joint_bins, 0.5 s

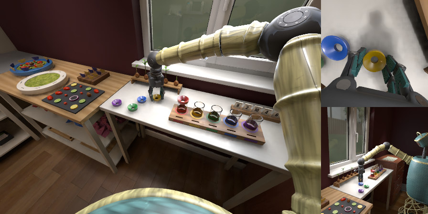R joints 119 2 58 84 -55 -67 36, 742 189 825, -1 0 -100, 50 -87 0, 56. Torso joints 442. Base. Camera 132 19 1298, 73 17 -67, 23 -97 0

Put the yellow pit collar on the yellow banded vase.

142 144 134 141 132 117 121 118 128 128 128 128
